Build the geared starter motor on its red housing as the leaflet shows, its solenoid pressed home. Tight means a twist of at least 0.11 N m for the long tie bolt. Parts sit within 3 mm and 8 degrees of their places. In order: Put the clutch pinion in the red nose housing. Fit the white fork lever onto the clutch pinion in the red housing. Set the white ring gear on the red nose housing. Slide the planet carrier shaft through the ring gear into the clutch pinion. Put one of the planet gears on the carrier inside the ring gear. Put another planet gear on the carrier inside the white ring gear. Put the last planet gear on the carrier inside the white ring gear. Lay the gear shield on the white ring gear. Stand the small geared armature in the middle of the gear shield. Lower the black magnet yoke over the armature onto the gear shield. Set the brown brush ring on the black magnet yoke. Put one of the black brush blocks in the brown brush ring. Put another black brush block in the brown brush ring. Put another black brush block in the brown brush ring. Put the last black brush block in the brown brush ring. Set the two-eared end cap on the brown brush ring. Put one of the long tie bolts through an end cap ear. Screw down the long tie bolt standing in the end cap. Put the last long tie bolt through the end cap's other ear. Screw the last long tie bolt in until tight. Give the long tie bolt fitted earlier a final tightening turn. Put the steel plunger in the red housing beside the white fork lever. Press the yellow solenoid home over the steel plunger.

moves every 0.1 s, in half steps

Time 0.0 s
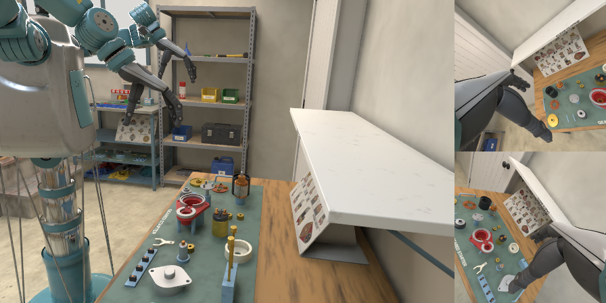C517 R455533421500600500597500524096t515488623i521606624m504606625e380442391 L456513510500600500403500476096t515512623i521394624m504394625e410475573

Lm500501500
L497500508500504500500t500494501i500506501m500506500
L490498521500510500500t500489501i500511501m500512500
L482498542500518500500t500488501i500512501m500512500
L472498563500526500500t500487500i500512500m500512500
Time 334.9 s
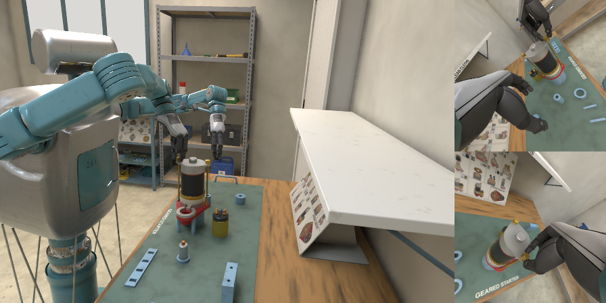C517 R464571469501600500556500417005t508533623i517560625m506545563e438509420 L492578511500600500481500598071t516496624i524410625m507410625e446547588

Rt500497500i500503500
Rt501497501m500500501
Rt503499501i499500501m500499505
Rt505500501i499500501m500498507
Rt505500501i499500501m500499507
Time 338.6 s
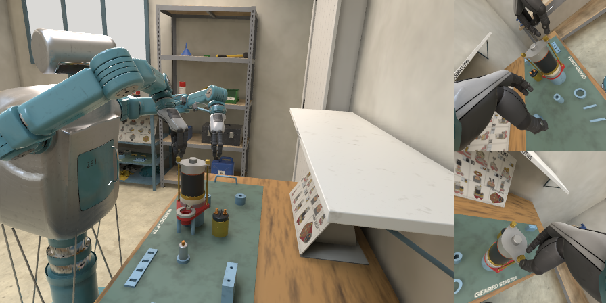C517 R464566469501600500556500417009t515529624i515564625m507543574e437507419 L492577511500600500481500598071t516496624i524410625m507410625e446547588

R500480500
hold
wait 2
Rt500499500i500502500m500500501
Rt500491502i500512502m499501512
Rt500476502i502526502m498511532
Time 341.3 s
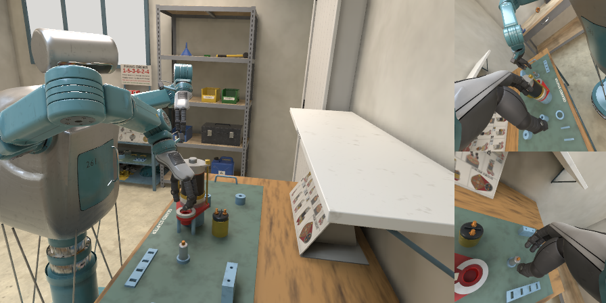C517 R473591425500600500569500428037t515521624i524572625m506573625e432517380 L459558508500600500482500598071t516496624i524410625m507410625e438538594

R511578451500494500500t500501500i500501500m500499500 L500500500
R509562461t500496501i500503501
R506542472500498500500
R503522486 L500500500
hold
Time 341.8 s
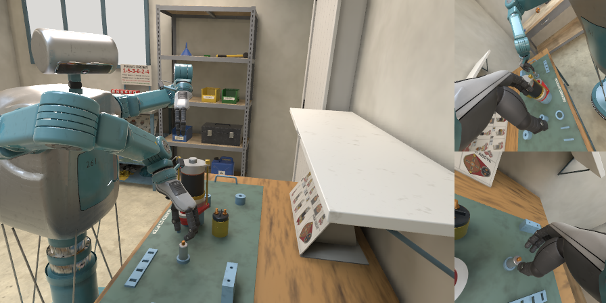C517 R475605416499600500571500430035t515522624i524572626m506572625e431526374 L459558508500600500482500598071t516496624i524410625m507410625e438538594

hold
hold
hold
R500514500500498497500
R500532500
R500542500
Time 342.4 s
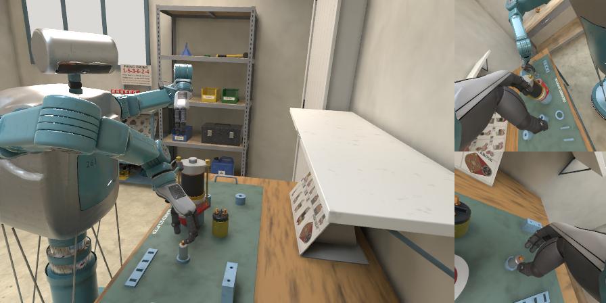C517 R475609416500600500572500431035t515522624i524572626m506572625e432528374 L459558508500600500482500598071t516496624i524410625m507410625e438538594

R500542500
R500534500
R500524500
R500514500
hold
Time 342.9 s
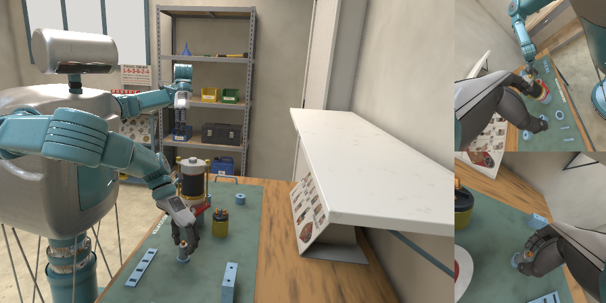C517 R475616416500600500572499431035t515522624i524572626m506572625e434533375 L459558508500600500482500598071t516496624i524410625m507410625e439538594

hold
Rt500504500i500497500m500498500
Rt500506500i500494500m500495500
hold
Rt500505500i500494500m500495500
Rt500504500i500494500m500495500
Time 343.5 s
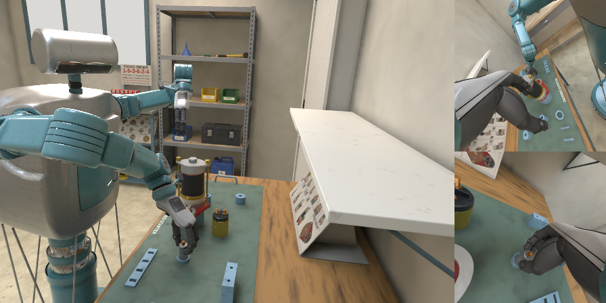C517 R475617416500600500572499431024t515528624i524566626m506567625e434533375 L459558508500600500482500598071t516496624i524410625m507410625e439538594

Rt500504500i500494500m500495500
Rt500504500i500494500m500495500
Rt500503499i500497499m500499499
Rt501510497i499495498m500497498
Rt502517494i498493497m500494497
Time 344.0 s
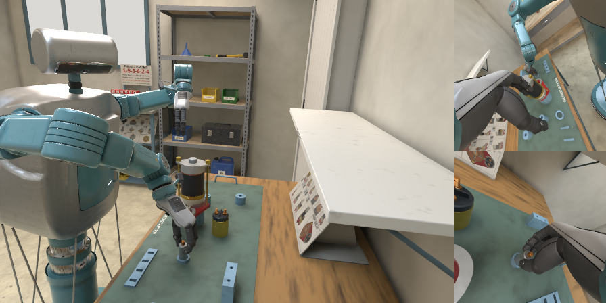C517 R475617416500600500572499431018t515530625i524561626m506563625e434533375 L459558508500600500482500598071t516496624i524410625m507410625e438538594

Rt502519494i498491497m500493497
Ri498490497m500492497
hold
hold
R500480500
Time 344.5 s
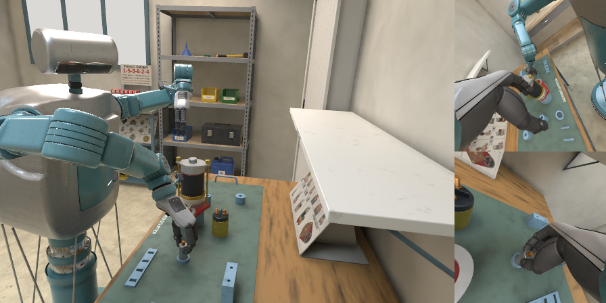C517 R475617416500600500572499431016t515531624i524561626m506562625e434533375 L459558508500600500482500598071t516496624i524410625m507410625e438538594

R499462501e490472493
R498452510501496499500e492468500
R498448524500492500500e496466507
R498444547500482500500e503468520
R496440568500474500500e508460528
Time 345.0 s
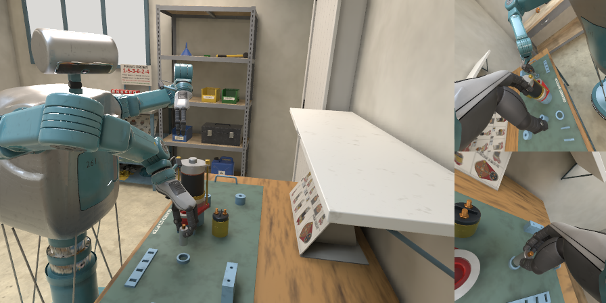C517 R475605421501600500576499435016t515531624i524561626m506562625e432526376 L459558507500600500482500598071t516496624i524410625m507410625e438538594

R493438582500468500500
R495436589500466500500
R493452588500466500500
R493472582500468500500
R495500561501476501500e515496536
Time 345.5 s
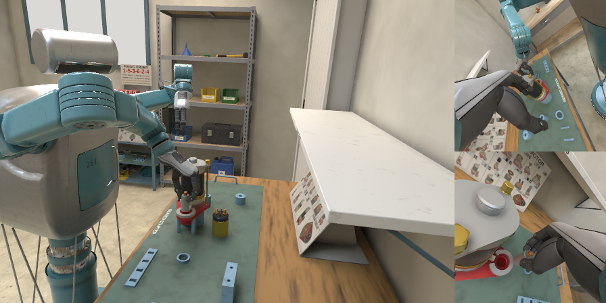C517 R473592443501600500592499460016t515531624i524561626m506562625e436518386 L459558508500600500482500598071t516496624i524410625m507410625e439538594

R498516538501484501500
R498516518
hold
R500500500
hold
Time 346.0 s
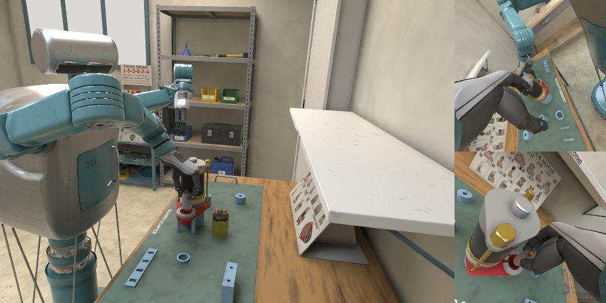C517 R472594449500600500594500467016t515531624i524561626m506562625e438519390 L459558508500600500482500598071t516496624i524410625m507410625e439538594

hold
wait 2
R500508500501500499500
R499516501501500496500
R499520501
R499518501
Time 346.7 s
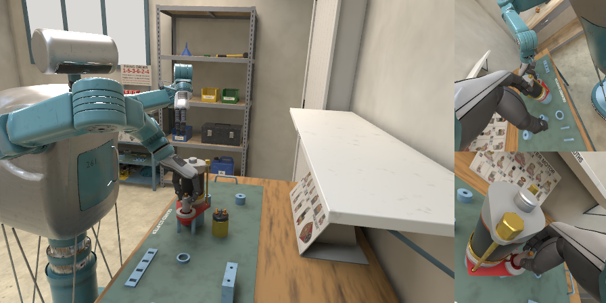C517 R472598449502600501594498467016t515531624i524561626m506562625e438521390 L459558508500600500482500598071t516496624i524410625m507410625e439538594

hold
hold
R500500500
hold
hold
R501508499
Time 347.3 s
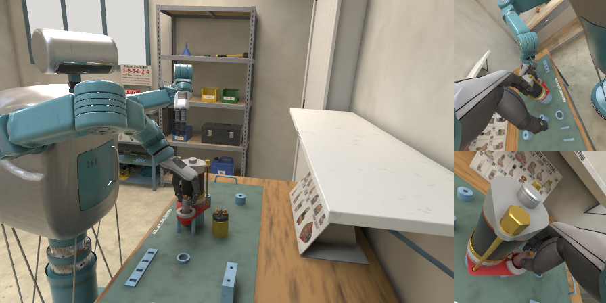C517 R472599449502600501594498467016t515531624i524561626m506562625e439522390 L459558508500600500482500598071t516496624i524410625m507410625e439538594

R500516500
R500522500
R500524500
R500522500
R499520499
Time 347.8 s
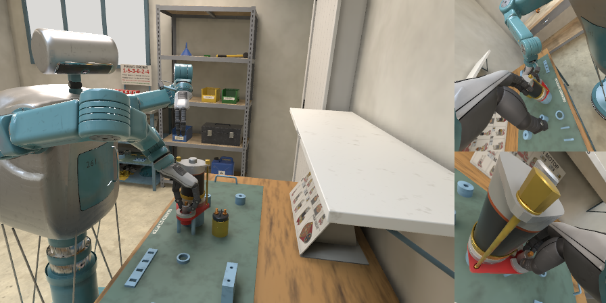C517 R472605449502600501594498467016t515531624i524561626m506562625e440526391 L459558508500600500482500598071t516496624i524410625m507410625e439538594

R500512500t503517494
hold
hold
Rt502509498i499495499m500496499
Rt500500501i500499500m500499500
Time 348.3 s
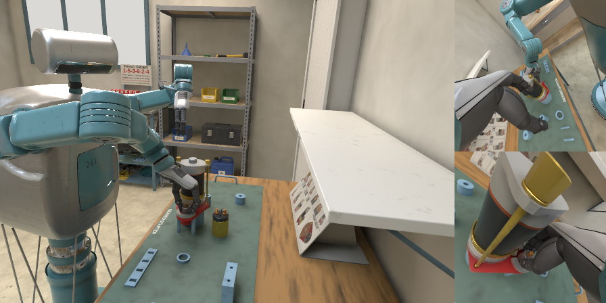C517 R472605449502600501594498467016t515531624i523561626m506563625e441527391 L459558507500600500482500598071t516496624i524410625m507410625e439538594

Rt500499500i500501500m500501500
Rt500498500i500502500m500502500
Rt500497500i500503500m500502500
Rt500496500i500504500m500503500
Rt501493500i500509500m500506500
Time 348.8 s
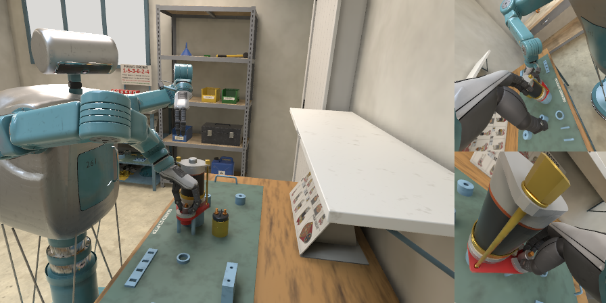C517 R472605449502600501594498467019t514530623i523563625m506565625e441527391 L459558508500600500482500598071t516496624i524410625m507410625e439538594

Rt501492501i500509500m500506500
Rt501491501i500510500m500506500
Rt501490501m500504500
R497504500i500501500
Rt501496501i500501500
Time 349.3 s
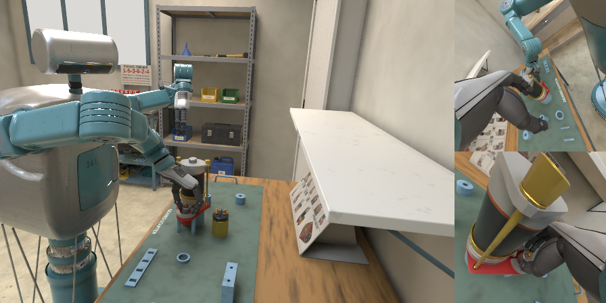C517 R473605449503600501594498467030t515527623i523573625m506572625e441527391 L459558508500600500482500598071t516496624i524410625m507410625e439538594

Rt501505500i500497500m500497500
Rt501512498i500494499m500493499
Rt502515496i499492498m500492498
R500500500
R501486499t500490502i501501501m500502501e496484501
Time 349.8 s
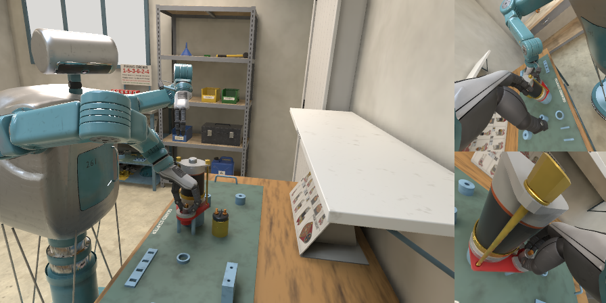C517 R472605449502600501594499467018t516534622i523567624m506567624e441527391 L459558508500600500482500598071t516496624i524410625m507410625e438538594

R504468499t500484503i501506502m500506502
R504452499500498500500t499477502i501512502m500513502
R506448500500494500500t500481500i500515500m500515500
R517448500500486500500i500513500m500513500
R528456500500476500500
